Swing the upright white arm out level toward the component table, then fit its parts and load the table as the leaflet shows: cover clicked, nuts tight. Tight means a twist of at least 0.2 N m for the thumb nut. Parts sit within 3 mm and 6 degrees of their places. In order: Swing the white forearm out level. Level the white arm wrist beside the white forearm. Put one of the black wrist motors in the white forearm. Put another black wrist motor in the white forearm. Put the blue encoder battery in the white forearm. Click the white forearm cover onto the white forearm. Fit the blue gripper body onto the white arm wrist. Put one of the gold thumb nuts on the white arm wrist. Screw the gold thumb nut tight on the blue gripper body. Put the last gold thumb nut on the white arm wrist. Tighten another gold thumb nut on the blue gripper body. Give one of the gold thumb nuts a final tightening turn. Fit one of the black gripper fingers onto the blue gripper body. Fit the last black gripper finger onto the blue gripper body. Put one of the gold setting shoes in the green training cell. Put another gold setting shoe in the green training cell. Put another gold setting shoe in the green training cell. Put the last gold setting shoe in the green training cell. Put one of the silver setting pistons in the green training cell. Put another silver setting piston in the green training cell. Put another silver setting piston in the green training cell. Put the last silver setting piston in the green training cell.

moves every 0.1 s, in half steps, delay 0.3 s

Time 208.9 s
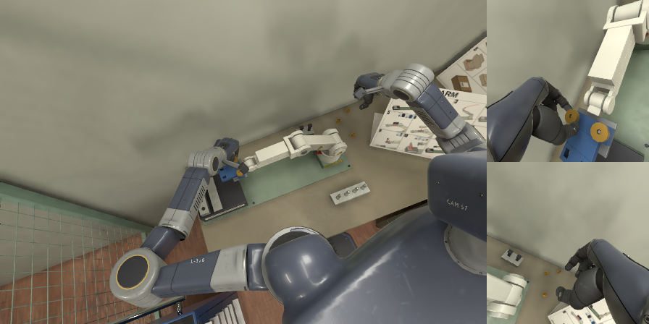C566 R578677374500600501482499598019t514523624i515571626m507543574r491540566l478539559e640676329 L468698335500600499464499407010t516472624i515437625m507456563r490458556l478459551e436625239

L501500498499598502500
L501498498499602502500e508498595
L499498497500602500500
L499498497500602500500e519472605
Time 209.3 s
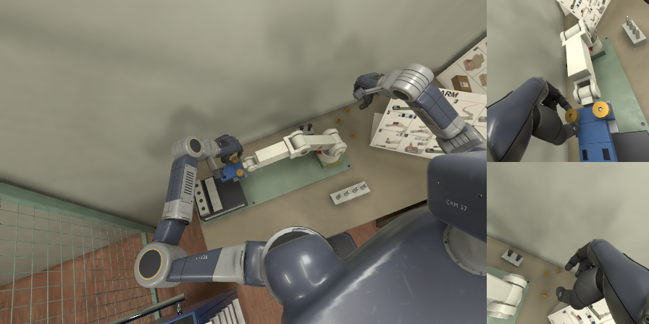C566 R577677374500600501482499598019t514523624i515571626m507543574r491540566l478539559e640676329 L468698335500600500416500447010t516471624i515437626m507455563r490457556l478459551e438642245

L499498497499588502500t500488497i502513496
L499498497499546502500t500497499i501503499
L499498497499508502500t500501500i500499500
L500498496499484502500t500503500i500498500
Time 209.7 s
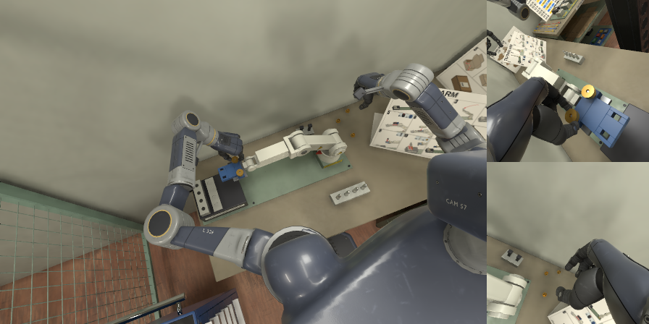C566 R577677374500600501482499598019t514523624i515571626m507543574r491540566l478539559e640676329 L468698335501600500403501525010t516471624i515436626m507455563r490457556l478459551e441639270

L500498496499464502500t500504500i500498500e490500469
L499500497499432502500t500504500i500495500m500500501r500500501l500500501
L501500498500404500500t500502500m500501505r500500503e480510408
L502498496502392501500t499501500i500498499m500502507r500501503l501502505
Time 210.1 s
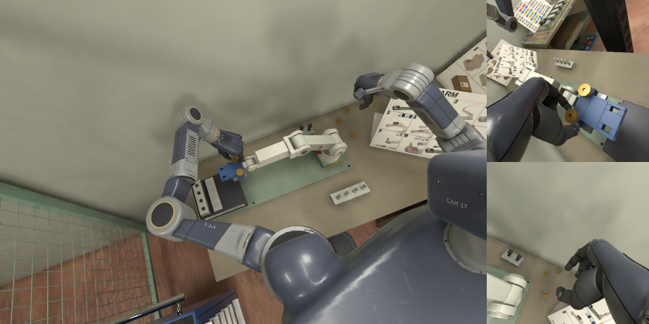C566 R577677374500600501482499598019t514523624i515571626m507543574r491540566l478539559e640676329 L468698335500600500401500517015t516474624i515433626m507455563r490457556l478459551e441639268

L502498496502392501500m499501507r500502507l500501503e490496404
L503498497503402499500m499500506l501502504
L503498499503412499500m500499503r500500504l501502503e495456443
L502498501500422500500m500500502r500500502l501501503
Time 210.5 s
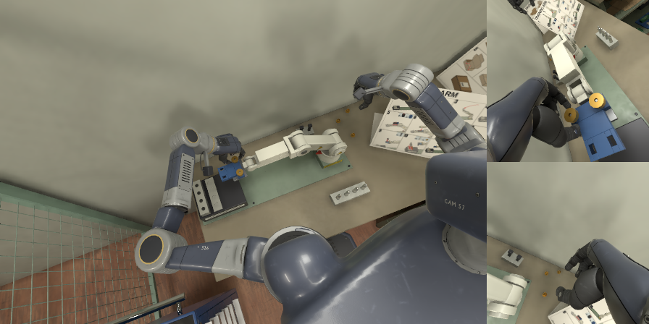C566 R577677374500600501482499598019t514523624i515571626m507543574r491540566l478539559e640676329 L468698335499600499412499453018t516476624i515430625m507457569r490458559l478460554e438641252

L503498499500430500500m500500502r500500502e496434485
L503500497500436500500
Re499502502 L503500497500440500500l500500501e500486500
L503498497501438498500
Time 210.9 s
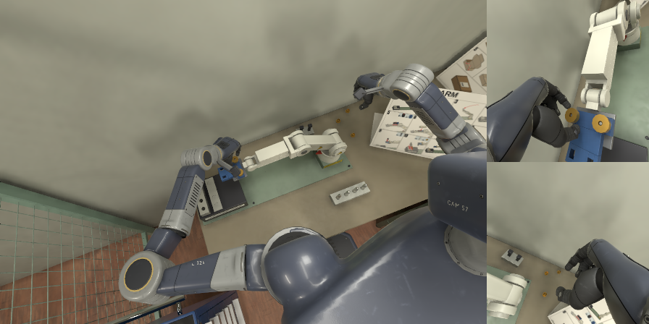C566 R577677374500600501482499598019t514523624i515571626m507543574r491540566l478539559e640676329 L468698335500600499457499410018t515476624i515429625m506457573r490459565l479462558e436632239

L503498499502436501500
L500498500502434501500
L500498500500424500500
L500498500500408500500
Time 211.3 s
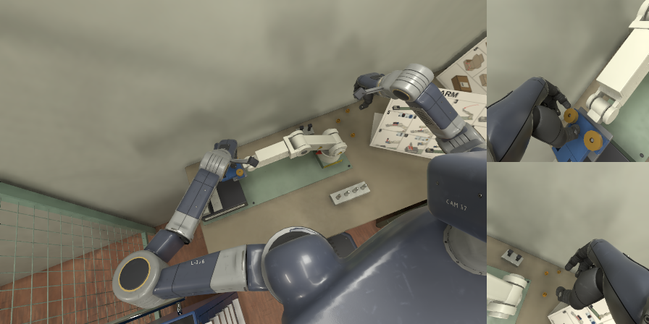C566 R577677374500600501482499598019t514523624i515571626m507543574r491540566l478539559e640676329 L468698335500600499502499400018t515476624i515429625m506457574r490459566l479461559e436627239

L502498501499396502500e513550600
L502500501499390502500
L503500499499414502500e525532596
L502500496499458502500
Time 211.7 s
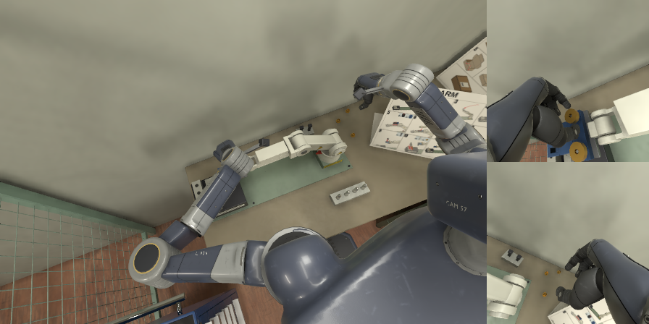C566 R577677374500600501482499598019t514523624i515571626m507543574r491540566l478539559e640676329 L468698335501600500560499420018t515476624i515429625m506457574r490459566l479461559e437638246

hold
L501500494
hold
hold
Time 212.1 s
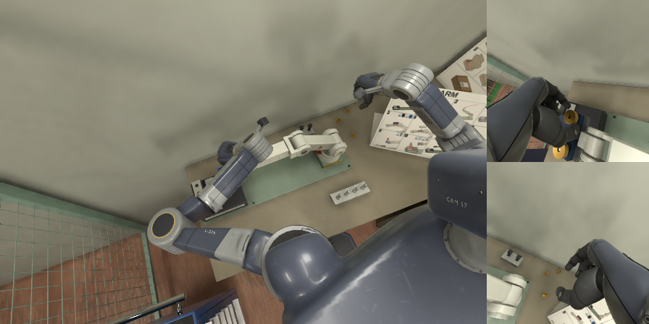C566 R578678374500600501482499598019t514523624i515571626m507543574r491540566l478539559e640676329 L468698335500600501591500458018t515476624i515429625m506457574r490459566l479461559e441645264

hold
L501500498t500496500i500503500
L501500498
Li500503500
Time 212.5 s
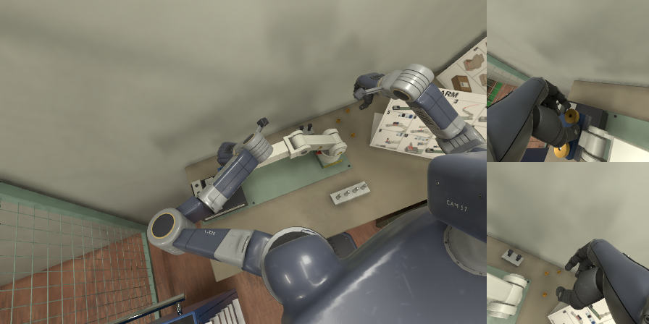C566 R577677374500600501482499598019t514523624i515571626m507543574r491540566l478539559e640676329 L468698335500600500591500458018t515476624i515429625m506457574r490459566l479461559e441645264

Lt500497500i500503500
Lt500502500i500503500
Li500504500
Li500504500
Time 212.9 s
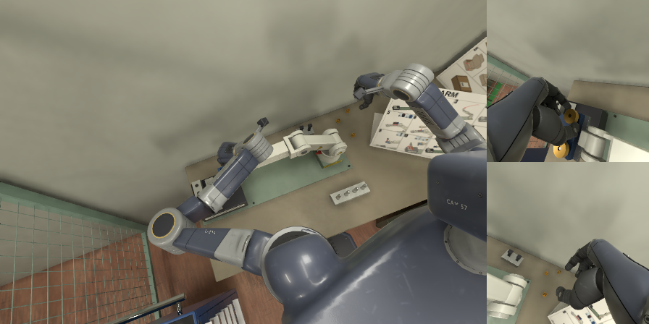C566 R577677374500600501482499598019t514523624i515571626m507543574r491540566l478539559e640676329 L468698335500600500591500458013t515474624i515434625m506457574r490459566l479461559e441645264

Lt500495499i500503499
Lt501487497i502510497m500500498r500500498l500499498
Lt502481495i503516494m500500497r500500497l501500497
L502498496500522500500t501481495i502517494m500500497l501499497
L501498498500562500500i502517494m500500497r500500497l501499497e481474439
L499498497500592500500t500489497i501511497m500500497r500500497
L500498496500600500500t500486496i502513496m500500497l500500498e483458401
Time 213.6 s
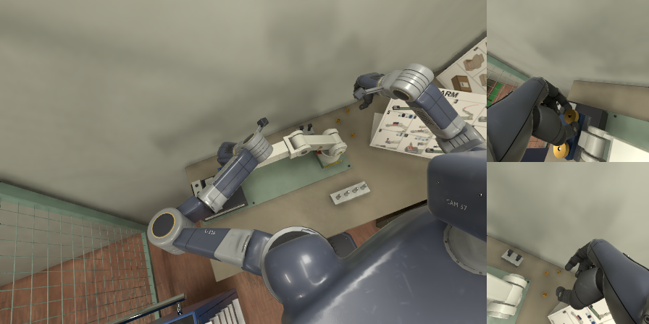C566 R577677374500600501482499598019t514523624i515571626m507543574r491540566l478539559e640676329 L468698335500600500590500456010t516471624i516436625m506457572r490459564l479461557e441645264

L500498496500596500500t501484495i503515495m500500497r500500497l500500498
L502500496501586498500t500483495i503518494m500500497l500500498e496442446
Re500502500 L501500498501578498500m500500497r500499497l500499498e497426472
L501498498503570499500m500500497
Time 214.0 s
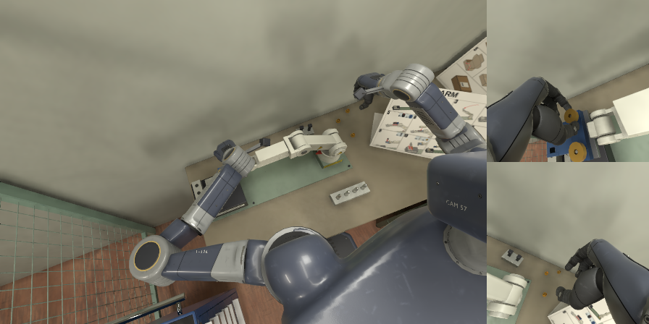C566 R577677374500600501482499598019t514523624i515571626m507543574r491540566l478539559e640676329 L468698335500600499544499410010t516471624i515436625m506457568r490459560l479460554e437638247

L500498500503562499500m500499498r499499498l500499499
L498498499500558500500
L498498499500560500500e501556498
L500498500501568498500m500499499r500499499l500499499e505608498
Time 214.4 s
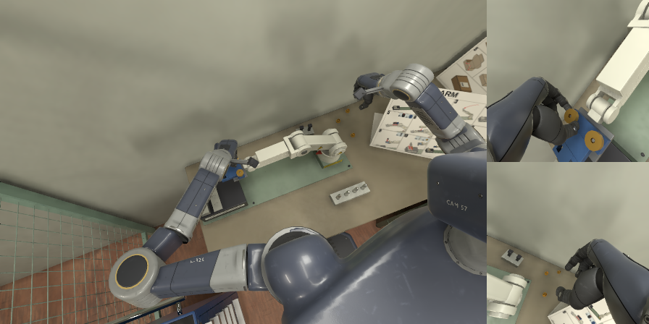C566 R577678374500600501482499598019t514523624i515571626m507543574r491540566l478539559e640676329 L468698335500600499489499401010t516471624i515436625m507457564r491459557l479459552e436624240

L501498498501576498500e510604517
L501500498501584498500
L501500498500594500500
L501498498500600500500e505504592
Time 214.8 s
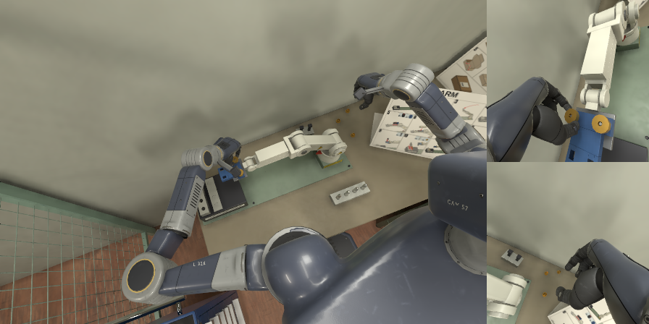C566 R577677374500600501482499598019t514523624i515571626m507543574r491540566l478539559e640676329 L468698335500600500439500421010t517471624i515436625m507455563r490458556l478458551e437639240

L501498498498602499500
L501498498498602499500e517482606
L501498498499600502500t498485496i503516495r500499500e522468608
L499498497499570502500t499493498i501507498
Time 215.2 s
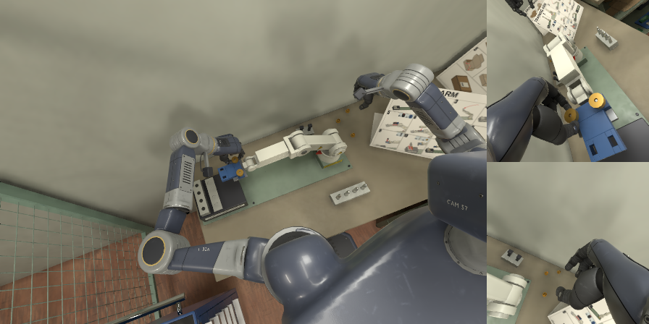C566 R578678374500600501482499598019t514523624i515571626m507543574r491540566l478539559e640676329 L468698335500600500402500482010t517470624i515436625m507455563r490458556l478458550e439643257

L499498497498524499500t500501500i500499500r500501500
L500498496498492499500t501502500i500498500r500501500
L500498496499478502500t500503500i500498500
L502498496499450502500e487506455
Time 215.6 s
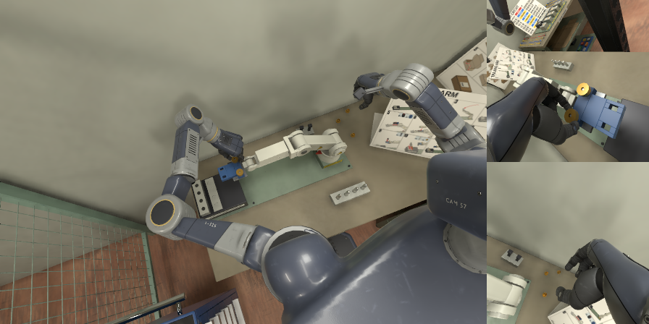C566 R578678374500600501482499598019t514523624i515571626m507543574r491540566l478539559e640676329 L468698335501600500405500530012t516471624i515434625m507455563r490457556l478458550e442639271

L501500498500414500500t500501500i500499500
L502500496500394500500e481510400
L502498496502390501500t500501500m500501502r500500502l500501501
L502496496502398501500m500501505r500501504l500502503e492488409
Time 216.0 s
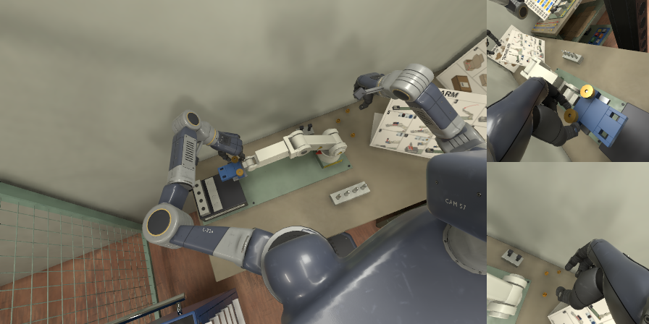C566 R577677374500600501482499598019t514523624i515571626m507543574r491540566l478539559e640676329 L468698335500600499400500492015t516474624i515432625m507455563r490458556l478458550e439641261

L503496499503408499500t500501500m500501505r500501504l500501503e494466434
L502498501501416498500l501501503e494444458
L502500501500426500500
L503500499502434501500t500501500m500500501r500500501
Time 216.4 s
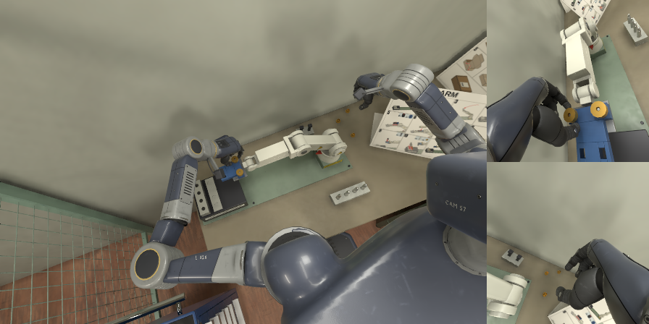C566 R577677374500600501482499598019t514523624i515571626m507543574r491540566l478539559e640676329 L468698335499600499428499431016t516474624i515431625m507456566r490459559l478460552e437640245

L504498495502438501500t499501500i500499500m500500502r500500502l500500502e498470495
Re499498502 L504498495501438498500l500501503e500502500
L501498498501436498500m500500502r500500502
L500498500500436500500m500500502r500500502l501501502
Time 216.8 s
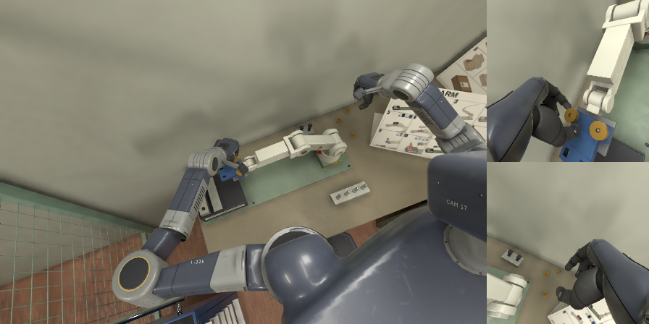C566 R577678374500600501482499598019t514523624i515571626m507543574r491540566l478539559e640676329 L468698335499600499479499402016t516475624i515431625m507456569r490459561l479460555e436626238

L500500500499432502500m500500502r500500502l500500502
L502498501499416502500m500500502r500500502
L502498501500400500500m500500502e508552585
L500498500502392501500m499500502r500501501
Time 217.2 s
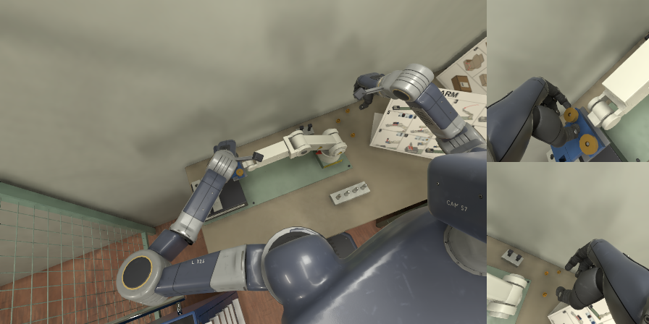C566 R577677374500600501482499598019t514523624i515571626m507543574r491540566l478539559e640676329 L468698335500600499527499404017t515476624i515430625m507457571r490459564l479461558e436633241

L501498498499398502500e526540610
L503500497497436501500
L502500496497476503500
hold
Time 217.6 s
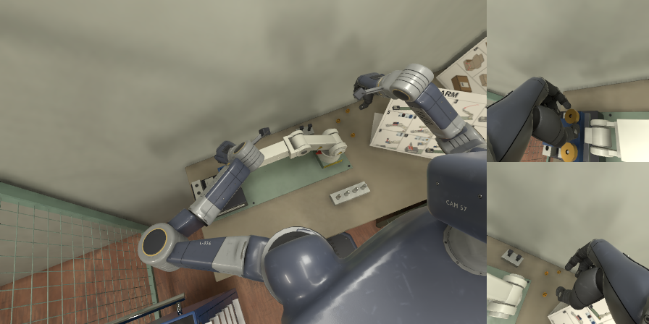C566 R577678374500600501482499598019t514523624i515571626m507543574r491540566l478539559e640676329 L468698335501600501586500448017t515476624i515430625m506457573r490460566l478461559e440644260

Lt500497500i500503500
L501500498500500500500i500504500
Lt500497500i500504500
Lt500497500i500504500
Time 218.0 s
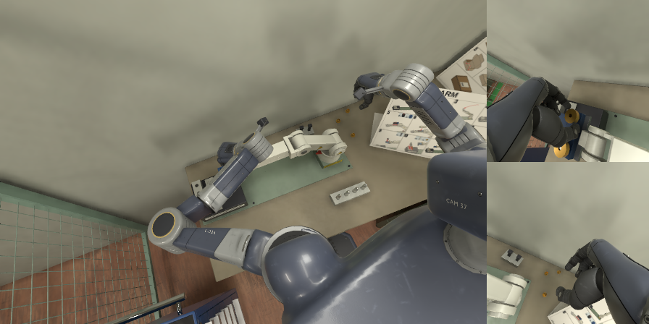C566 R577677374500600501482499598019t514523624i515571626m507543574r491540566l478539559e640676329 L468698335500600500591500458016t515475624i515431625m506457574r490460566l478461559e441645264

Li500504500
Lt500502500i500505500
Lt500497500i500504499
Lt501489497i501511496m500500498r500499498l501500498
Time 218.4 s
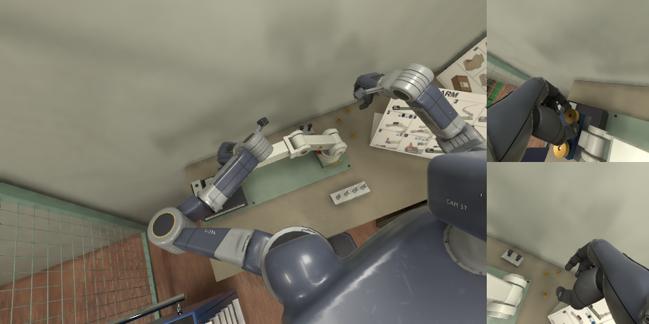C566 R577677374500600501482499598019t514523624i515571626m507543574r491540566l478539559e640676329 L468698335500600500591500458012t515473624i515435626m506457574r490460566l478461559e441645264

Lt502481495i503518494m501500497r500500497
Lt502481494i503518493r500500497l501499497
L502498496500508500500t501481494i503519493m500500497r500500497
L501498498500542500500m500500497r500500497l501500498
L501498498500580500500m500500497r500500497l500500498e477468418
L502498496501598498500m500500497r500500497l500500498
